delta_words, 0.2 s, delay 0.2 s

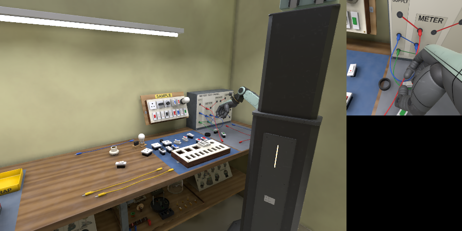R 361 405 1409, -39 88 -27, -37 12 92, 8, tips 22 37 128, 23 76 131, 8 52 90, -13 49 80. Base. Camera 551, 0 26 96, 100 0 0

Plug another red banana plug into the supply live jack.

R right 9 down 25 near 42 ccw 31 open 1t500499500i500501499m500500500r500500500 B500500500
